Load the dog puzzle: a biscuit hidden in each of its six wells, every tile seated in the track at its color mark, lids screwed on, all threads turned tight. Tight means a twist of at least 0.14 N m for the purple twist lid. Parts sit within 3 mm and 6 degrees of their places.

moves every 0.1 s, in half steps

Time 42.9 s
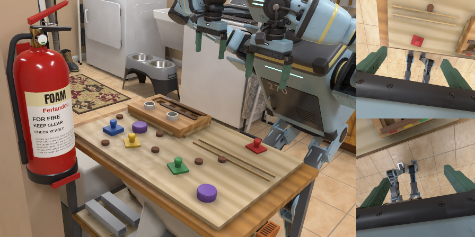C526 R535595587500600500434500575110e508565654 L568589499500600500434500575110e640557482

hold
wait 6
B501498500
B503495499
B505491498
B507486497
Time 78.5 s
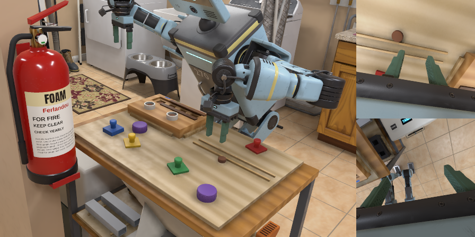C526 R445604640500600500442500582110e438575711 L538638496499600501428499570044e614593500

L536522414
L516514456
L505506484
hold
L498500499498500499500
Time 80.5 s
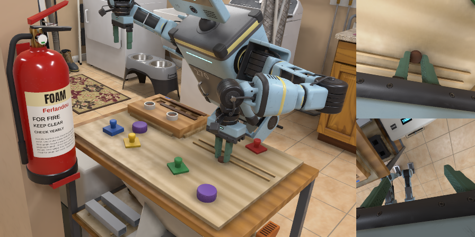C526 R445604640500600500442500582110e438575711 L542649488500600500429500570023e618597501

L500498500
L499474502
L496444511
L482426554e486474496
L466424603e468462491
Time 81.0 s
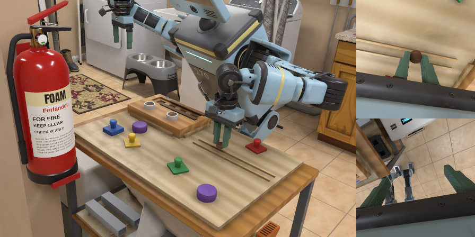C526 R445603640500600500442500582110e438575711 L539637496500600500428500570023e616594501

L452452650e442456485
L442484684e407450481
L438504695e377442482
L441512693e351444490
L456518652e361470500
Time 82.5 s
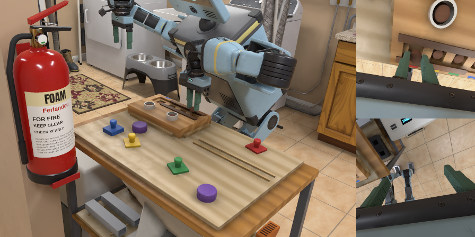C526 R445604640500600500442500582110e437575711 L521636553500600500429500570023e575578497

hold
hold
L500528500
L500550500
L500540500
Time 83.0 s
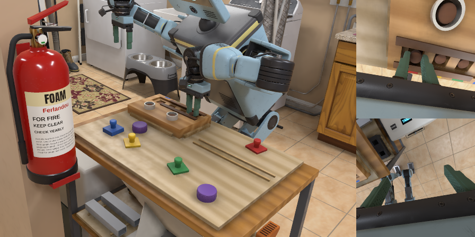C526 R445604640500600500442500582110e438575711 L521642553500600500429500570023e574581497

L500518500499500502510
L500504500500500500509
L500500500500500500500
hold
L500496500
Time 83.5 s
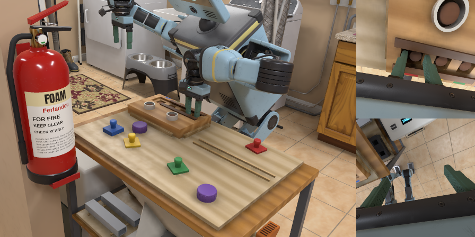C526 R445604640500600500442500582110e437575711 L521644553500600500429500570032e574582496

L501474498500502500500
L507454488500506500503
L533458452500526500500
L562476413500546500503e629526494
L587492393500552500500e664544505
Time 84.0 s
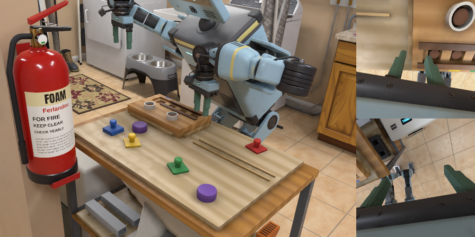C526 R445604640500600500442500582110e437575711 L530635540499600500447500585038e590583496

L602500393500548500500
L611504396498546499504
L620506405498546499500
L629506413499548497500
L618506432499546497500
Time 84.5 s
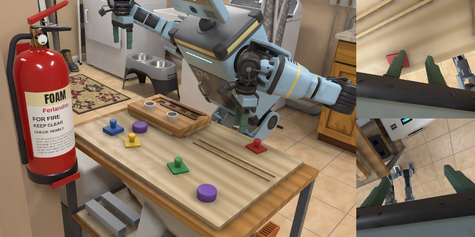C526 R445604640500600500442500582110e438575711 L561636514499600501488499599042e633601510

L599506449498546499500e590526576
L564502470498534499500e555504553
L529500487497516498500
hold
hold
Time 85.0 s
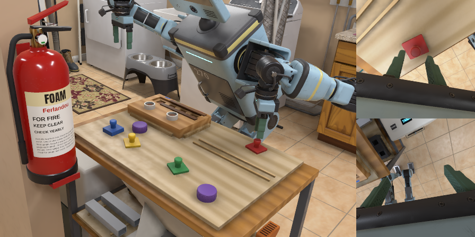C526 R445604640500600500442500582110e438575711 L573637509500600500508501600042e646605522

L500500500501500498500
hold
hold
hold
hold
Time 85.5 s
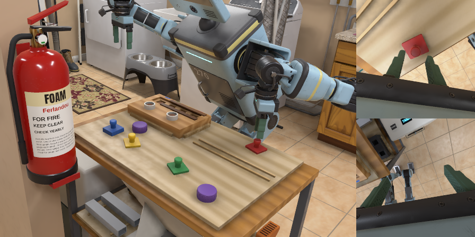C526 R445604640500600500442500582110e438575711 L573637509500600500508500600042e646604521

hold
hold
L498530499
L497556501500500500492
L500546500
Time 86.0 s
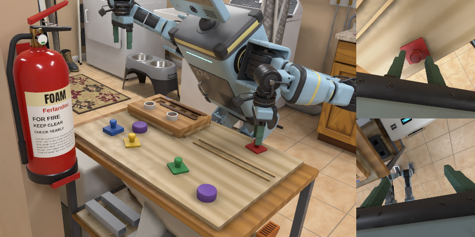C526 R445604640500600500442500582110e438575711 L572644509501600500508500600034e647604522

L500522500499500502472
L500508500
hold
hold
L497498501
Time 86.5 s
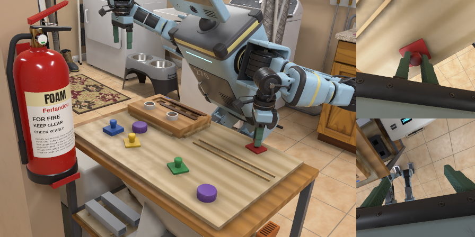C526 R445604640500600500442500582110e438575711 L572646509500600500508500600022e647604523

L494474503
L480444511500498500500
L435422532500494500500
L393416553501492498500
L372444574501494498500
